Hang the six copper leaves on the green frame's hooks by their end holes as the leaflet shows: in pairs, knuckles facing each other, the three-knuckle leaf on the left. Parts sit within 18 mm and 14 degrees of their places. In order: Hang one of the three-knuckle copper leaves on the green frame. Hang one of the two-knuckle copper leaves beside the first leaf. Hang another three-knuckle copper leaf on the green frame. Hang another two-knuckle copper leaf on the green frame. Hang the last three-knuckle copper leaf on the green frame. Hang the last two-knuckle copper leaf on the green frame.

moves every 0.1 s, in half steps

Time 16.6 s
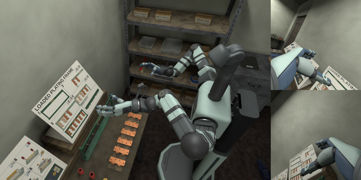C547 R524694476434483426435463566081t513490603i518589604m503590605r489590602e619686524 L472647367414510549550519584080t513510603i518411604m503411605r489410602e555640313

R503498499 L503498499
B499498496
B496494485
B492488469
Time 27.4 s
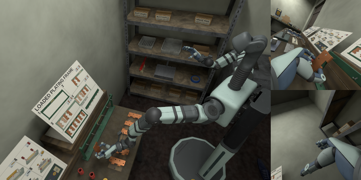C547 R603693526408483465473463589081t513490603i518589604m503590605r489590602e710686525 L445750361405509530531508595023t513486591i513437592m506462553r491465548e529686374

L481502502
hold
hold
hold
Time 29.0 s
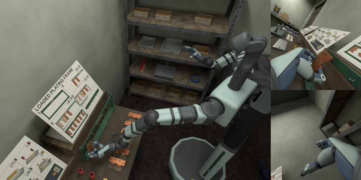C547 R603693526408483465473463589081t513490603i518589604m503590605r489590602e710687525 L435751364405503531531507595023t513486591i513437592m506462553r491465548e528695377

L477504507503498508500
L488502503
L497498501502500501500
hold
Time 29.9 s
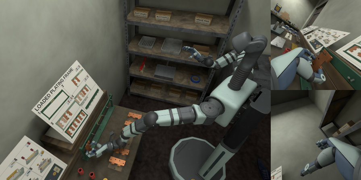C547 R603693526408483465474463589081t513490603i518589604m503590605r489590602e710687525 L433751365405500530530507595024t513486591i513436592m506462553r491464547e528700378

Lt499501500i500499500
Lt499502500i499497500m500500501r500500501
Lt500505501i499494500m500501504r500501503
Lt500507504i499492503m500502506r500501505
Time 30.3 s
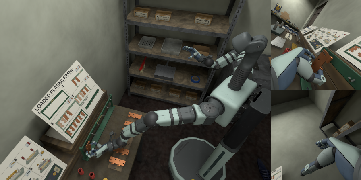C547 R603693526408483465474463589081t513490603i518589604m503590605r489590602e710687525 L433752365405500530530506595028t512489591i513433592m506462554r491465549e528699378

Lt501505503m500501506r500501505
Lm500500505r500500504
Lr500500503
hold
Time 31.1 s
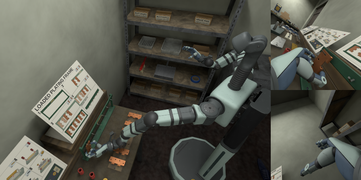C547 R603693526408483465474463589081t513490603i518589604m503590605r489590602e710687525 L433752365405500530530506595035t513493594i512427595m506464562r491466555e528699378

L519498493
L534496489496498494500
L550496488492494483500
L563494487486486463500e506424487
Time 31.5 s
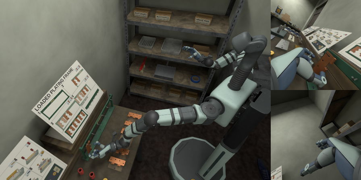C547 R603693526408483465474463589081t513490603i518589604m503590605r489590602e710687525 L439752363404506528528507596035t513493594i512427595m506464562r491466555e529693376

L570492486478482443500e511410485
L575492486475482431500e518406490
L576496482473484424500
L574500479477488421500
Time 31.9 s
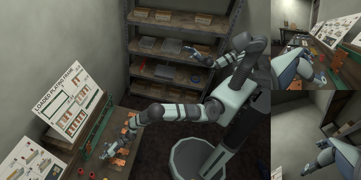C547 R603693526408483465474463589081t513490603i518589604m503590605r489590602e710686525 L455753359416554510520513597035t513493594i512427595m506464562r491466555e532673373

L572506478480492418500
L566518480486498416500
L559532483492502417500
L543546487497504421500
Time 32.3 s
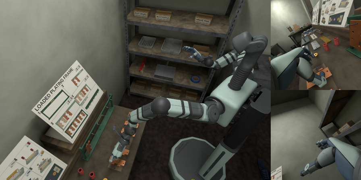C547 R603693526408483465474463589081t513490603i518589604m503590605r489590602e710686525 L470758354462592500525510596035t513493594i512427595m506464562r491466555e536664373

L529556489500506428500
L516548494502504453500
L508532497502502481500
L505516498
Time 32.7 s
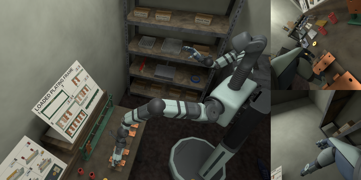C547 R603694526408483465473463589081t513490603i518589604m503590605r489590602e710686525 L475769353497600501530500595035t513493594i512427595m506464562r491466555e532671377

hold
hold
hold
L498504499500500500500t500499499i501502499
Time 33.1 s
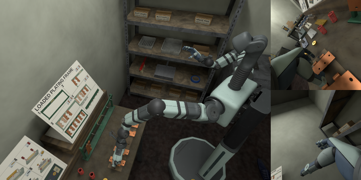C547 R603693526408483465474463589081t513490603i518589604m503590605r489590602e710686525 L475769353497600501530500595035t513493594i512427595m506464562r491466555e532672377

L496512498t500496497i501505497
L499518497t500496497
L501520498t500496498i500504498
L501518498t500499500i500501500
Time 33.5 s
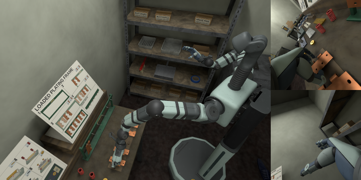C547 R603693526408483465473463589081t513490603i518589604m503590605r489590602e710686525 L474773352497600501530500595029t513489591i513432592m506464562r491466555e531675378

L501512498t500494499i500505499m500500499r500500499
L503506499t500498499i500501499m499500500r500500501
Lr500500501
Li500499500m500500501
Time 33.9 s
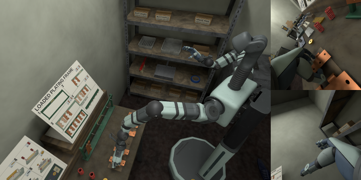C547 R603693526408483465474463589081t513490603i518589604m503590605r489590602e710686525 L474775352497600501530500595025t513487590i513434591m505464562r491466556e530676378

Lt500501500
Lt500499500i500501500
Lt501496500i501505500
hold
Li501505500
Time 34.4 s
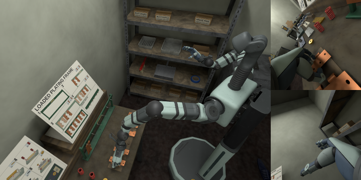C547 R603693526408483465474463589081t513490603i518589604m503590605r489590602e710686525 L474775352497600501530500595020t514484590i514438591m505464562r491466556e530676378

Lt500498500i500504500
Li500504500
Lt500502500i500501500r500500499
Lt500499499i500503499m500500499r500500498
Lt500495499i501505498m500500497r500500497
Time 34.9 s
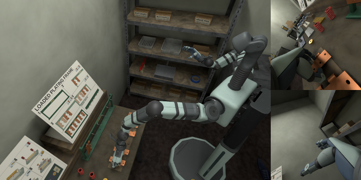C547 R603693526408483465474463589081t513490603i518589604m503590605r489590602e710686525 L474775352497600501530500595019t514484590i514441591m505464562r491466555e531676378

Lt500493499i501506498
Lt501495499i501505499m500500497r500500498
Lt500497500i500504500m500500497r500500498
Lr500500498
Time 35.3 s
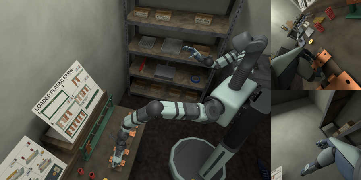C547 R603693526408483465474463589081t513490603i518589604m503590605r489590602e710686525 L474775352497600501530500595016t514482590i514442591m505463558r491466552e531676378

Lt500497499r500499498
hold
hold
L501494498
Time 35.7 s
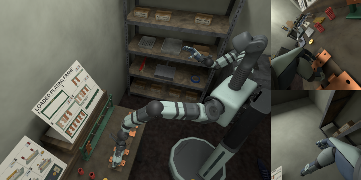C547 R603693526408483465474463589081t513490603i518589604m503590605r489590602e710686525 L474775352497600501530500595016t514481591i514441592m505463557r491465550e531676378

L502486501
L501466503499500506500
L500446509500498520500
L499432517501496545500
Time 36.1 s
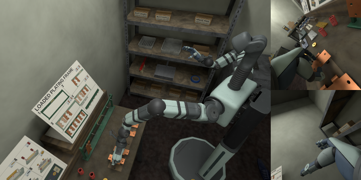C547 R603693526408483465473463589081t513490603i518589604m503590605r489590602e710686525 L473766354486599501529503596016t514481591i514441592m505463557r491465550e532671376

L496428527504492568500
L490436537510492579500
L479446545515496582500
L469458552520500580500
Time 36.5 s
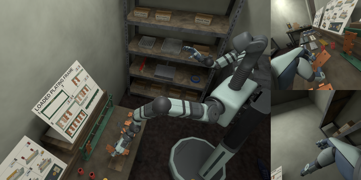C547 R603693526408483465474463589081t513490603i518589604m503590605r489590602e710686525 L468753363434575508521509597016t514481591i514441592m505463557r491465550e536663373

L463470556526504578500
L455482554528508577500
L449492554532512574500
L446502546531514563500
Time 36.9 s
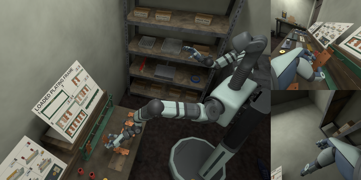C547 R603693526408483465474463589081t513490603i518589604m503590605r489590602e710686525 L457749375407526525526500597016t514481591i514441592m505463557r491465550e531674378

L447508535526514549500
L462506520515510529500
L478502510
L491498505
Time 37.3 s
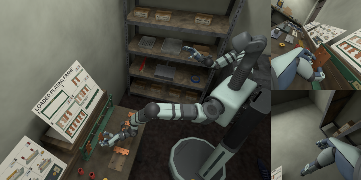C547 R603693526408483465473463589081t513490603i518589604m503590605r489590602e710686525 L450750380405507532532496595016t514481591i514441592m505463557r491465550e529685382

hold
hold
hold
L494498499
L484498501
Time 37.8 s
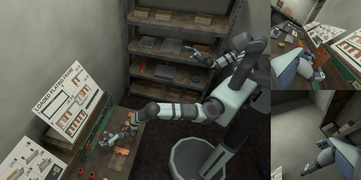C547 R603693526408483465474463589081t513490603i518589604m503590605r489590602e710686525 L449750380405508532532496595016t514481591i514441592m505463557r491465550e529685383

L486500502
L492500503
L495500502
L496500500
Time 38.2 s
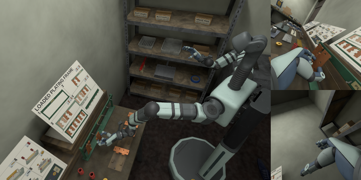C547 R603693526408483465474463589081t513490603i518589604m503590605r489590602e710686525 L446750381406508532532496595016t514481591i514441592m505463557r491465550e528686385

L493500501
L490500502
L485502504500500504500
L480504506499500506500
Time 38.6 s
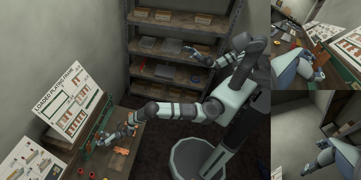C547 R603693526408483465474463589081t513490603i518589604m503590605r489590602e710686525 L444751381405506532532496595016t514481591i514441592m505463557r491465550e528689386

L475504506499500506500
L478504505500500504500
L488502501
L497498501
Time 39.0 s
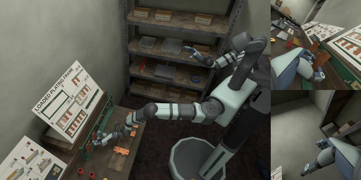C547 R603694526408483465473463589081t513490603i518589604m503590605r489590602e710686525 L439752383405503532532498595016t514481591i514441592m505463557r491465550e528693388

Lt500498499i501505497
hold
Lt500499499i501504498
Lt500499500i500501500
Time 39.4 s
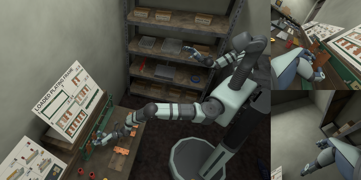C547 R603693526408483465474463589081t513490603i518589604m503590605r489590602e710686525 L439752383405504532532498595016t514481591i514441591m505463557r491465550e528693388

L503498499t500501500i500500501
Li500499501
Lt500501500i500499500
Lt500502500i500497500m500500501r500500501
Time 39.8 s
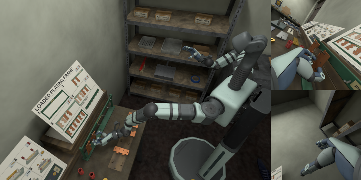C547 R603693526408483465474463589081t513490603i518589604m503590605r489590602e710686525 L439752383405503532532498595017t513482591i514440592m505463557r491465550e528693388

Lt500505500i499494500m500500503r500501503
Lt498508500i499491499m500500504r500501504
Lt499508501i499492500
Lt500505501m500500502r500500502
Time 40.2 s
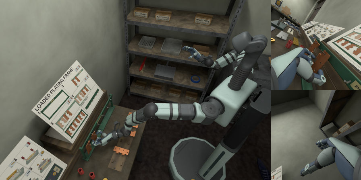C547 R603693526408483465474463589081t513490603i518589604m503590605r489590602e710686525 L439752383405504532532498595029t512490591i513432591m505464561r492466554e528693388

hold
Lm500500501r500500501
hold
hold
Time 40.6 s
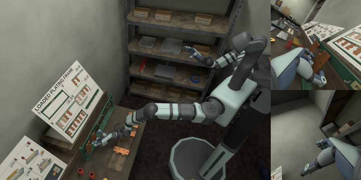C547 R603693526408483465474463589081t513490603i518589604m503590605r489590602e710686525 L439752383405504532532498595032t513492592i513430592m505464562r492466555e528693388

hold
L503498499
L505498498
L510498498
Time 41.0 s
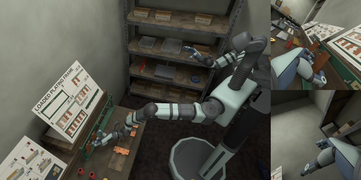C547 R603693526408483465474463589081t513490603i518589604m503590605r489590602e710686525 L439752383405504532532498595032t513492592i513430592m505464562r492466555e528693388

L520498496
L537496495497498497500
L557494496493494486500
L576492507482488463500
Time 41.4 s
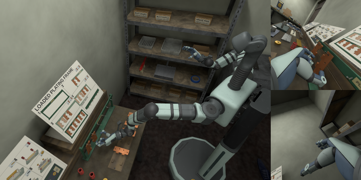C547 R603693526408483465474463589081t513490603i518589604m503590605r489590602e710686525 L447752382405509530530498595032t513492592i513430592m505464562r492466555e528689385

L591490518471484443500e510430492
L594490530468486430500e513428515
L592494538468488426500e520422547
L589500541472490423500e529420571
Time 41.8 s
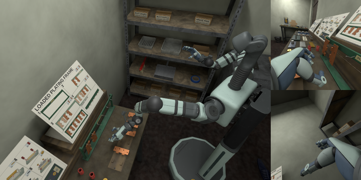C547 R603693526408483465474463589081t513490603i518589604m503590605r489590602e710686525 L466753387419557513521507597032t513492592i513430592m505464562r492466555e531673387

L582508542477494421500e530436564
L577518549482500419500e520464542
L570530550487504419500
L557546544492506421500
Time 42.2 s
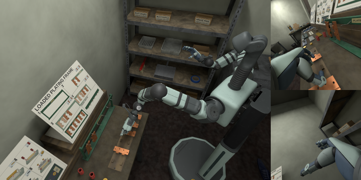C547 R603693526408483465474463589081t513490603i518589604m503590605r489590602e710686525 L484758397464593502525508596032t513492592i513430592m505464562r492466555e536664397

L541556536498506433500
L522548523501504461500
L511534509500502485500
L504516500
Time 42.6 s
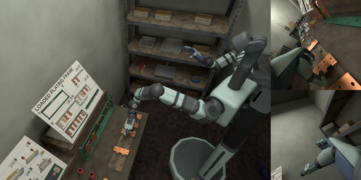C547 R603694526408483465473463589081t513490603i518589604m503590605r489590602e710686525 L490769403496600501530500595032t513492592i513430592m505464562r492466555e534670402

hold
hold
hold
L502508501
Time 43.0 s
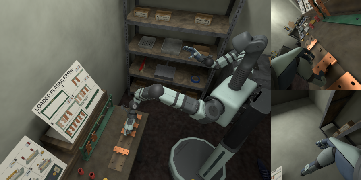C547 R603693526408483465474463589081t513490603i518589604m503590605r489590602e710686525 L491769403496600501530500595032t513492592i513430592m505464562r492466555e534671402

L503516503500502500500
L502522501
L503524499
L501520498
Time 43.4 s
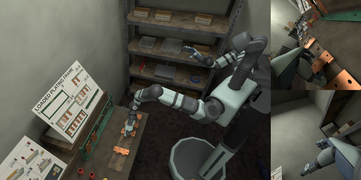C547 R603694526408483465474463589081t513490603i518589604m503590605r489590602e710686525 L491774403496600501531500595032t513492592i513430592m505464562r492466555e533674404

L501514498
L501508498
hold
hold
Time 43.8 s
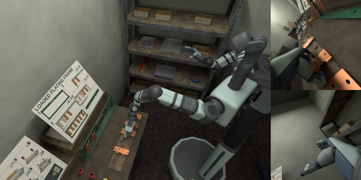C547 R603693526408483465474463589081t513490603i518589604m503590605r489590602e710686525 L491776403496600501531500595032t513492592i513430592m505464562r492466555e533676404

hold
Lt500497499i500503500
Lt500495499i500505500
hold
Lt500496499i500504499
Lt501495499i501505499
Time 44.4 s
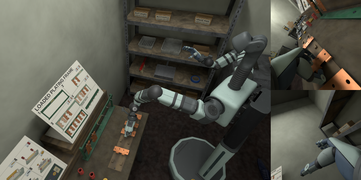C547 R603693526408483465474463589081t513490603i518589604m503590605r489590602e710686525 L491776403496600501531500595024t513486591i513435591m505464562r492466555e533676404

Lt500499500i500501500
Lt500498500i500503499r500500499
Lt500495499i501506498m500500497r500500497
Lt500492498i501508497
Lt501495499i501506499
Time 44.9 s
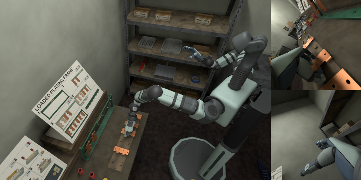C547 R603693526408483465474463589081t513490603i518589604m503590605r489590602e710686525 L491776403496600501531500595023t513485590i514437591m505464560r492466553e533676404

Lt500496500i500504500m500500497r500500498
Lr500500498
Lt500496499r500499498
hold
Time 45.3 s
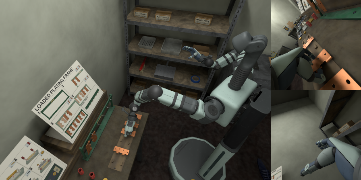C547 R603693526408483465474463589081t513490603i518589604m503590605r489590602e710686525 L491776403496600501531500595023t513485591i513437591m505463557r491465550e533676404

hold
L501494498
L501484498
L500464496501500507500
